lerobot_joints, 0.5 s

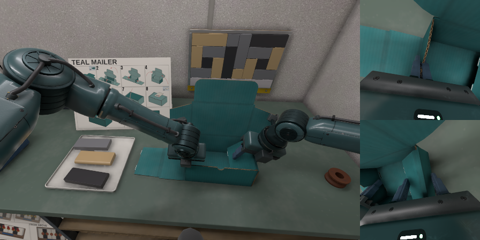R joints 81 54 -98 106 75 -56 61, 489 -191 926, 27 24 -93, -4 -96 -26, 56. L joints 98 6 -127 93 66 -54 98, 501 1 895, 43 -2 -90, -5 -100 0, 3. Torso joints 445. Base. Camera 113 5 1384, 77 4 -63, 5 -100 0
{"right_j1.pos": 81.5, "right_j2.pos": 53.6, "right_j3.pos": -98.0, "right_j4.pos": 106.4, "right_j5.pos": 75.5, "right_j6.pos": -56.4, "right_j7.pos": 60.5, "right_grip.pos": 51, "left_j1.pos": 98.5, "left_j2.pos": 5.9, "left_j3.pos": -126.5, "left_j4.pos": 93.4, "left_j5.pos": 66.1, "left_j6.pos": -53.7, "left_j7.pos": 98.5, "left_grip.pos": 2, "t1.pos": 445.4, "forward.pos": 0.0, "left.pos": 0.0, "turn_left.pos": 0.0}

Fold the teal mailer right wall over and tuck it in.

{"right_j1.pos": 83.8, "right_j2.pos": 48.3, "right_j3.pos": -104.0, "right_j4.pos": 109.2, "right_j5.pos": 59.3, "right_j6.pos": -66.7, "right_j7.pos": 72.5, "right_grip.pos": 30, "left_j1.pos": 97.7, "left_j2.pos": 5.3, "left_j3.pos": -126.8, "left_j4.pos": 92.4, "left_j5.pos": 66.0, "left_j6.pos": -53.4, "left_j7.pos": 98.5, "left_grip.pos": 0, "t1.pos": 445.2, "forward.pos": -0.1, "left.pos": -0.1, "turn_left.pos": 0.0}
